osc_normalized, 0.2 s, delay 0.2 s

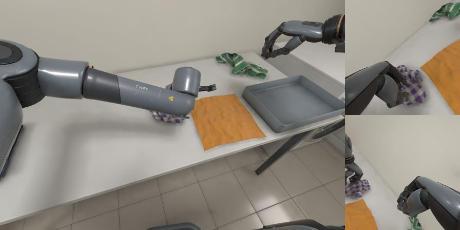R 569 -381 1106, 35 24 -91, 74 52 42, 0, tips 17 42 123, 24 54 124, 6 53 125, -13 52 121. L 566 -83 905, 1 1 -100, -98 -17 -2, 18, tips 16 -30 123, 25 -64 124, 6 -64 124, -14 -64 121. Base. Head -7 49. Camera 128 -10 1345, 66 -8 -75, -12 -99 0

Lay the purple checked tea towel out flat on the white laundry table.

[0.001, 0.002, 0.000, 0.000, 0.000, 0.000, 1.00, 0.000, 0.000, 0.000, 0.000, 0.000, 0.000, 0.000, 0.000, 0.000, 0.000, 0.000, 0.000, 0.005, -0.011, -0.002, 0.005, -0.003, -0.198, 0.54, 0.000, 0.006, 0.000, 0.001, -0.006, 0.000, 0.000, -0.006, 0.000, -0.001, -0.006, 0.000, 0.000, 0.000, 0.000, 0.000, 0.000]
